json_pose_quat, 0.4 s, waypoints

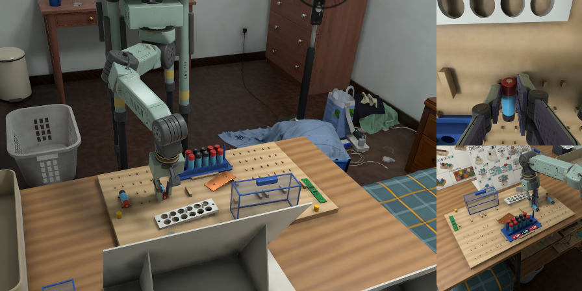R 820 -127 44, -26 -1 -97, 6 -100 0, 18. Base. Camera 1818 -359 833, -79 31 -53, 34 94 4
{"arm": {"position": [0.820, -0.127, 0.044], "rotation": [0.003, 0.991, 0.029, -0.132], "gripper": 0.018}, "base": [0.000, 0.000, 0.000]}

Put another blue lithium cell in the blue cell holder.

{"arm": {"position": [0.820, -0.127, 0.049], "rotation": [0.003, 0.991, 0.028, -0.132], "gripper": 0.012}}
